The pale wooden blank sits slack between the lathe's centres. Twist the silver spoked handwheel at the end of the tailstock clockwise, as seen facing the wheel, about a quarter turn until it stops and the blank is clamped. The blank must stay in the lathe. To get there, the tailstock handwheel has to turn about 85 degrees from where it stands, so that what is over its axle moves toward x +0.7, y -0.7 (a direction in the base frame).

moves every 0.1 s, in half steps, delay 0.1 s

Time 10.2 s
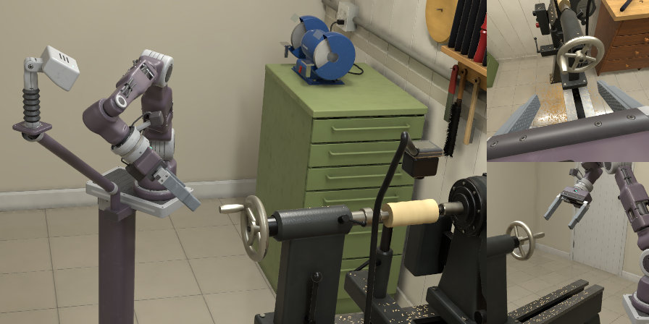C523 R484687643569570516534488407110e458630690

hold
hold
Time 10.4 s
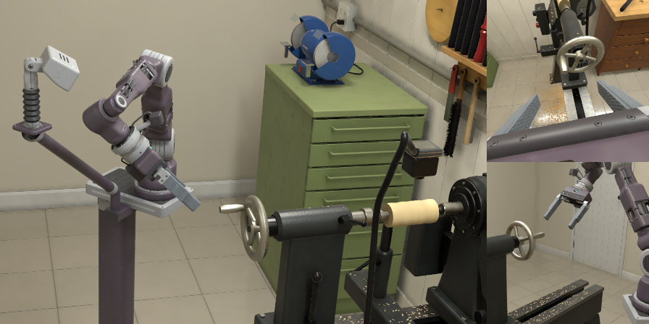C523 R484687643569570516534488407110e458630690

hold
hold
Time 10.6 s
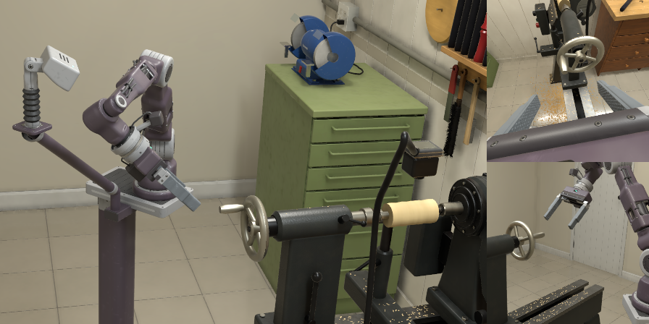C523 R484687643569570516534488407110e458630690

done
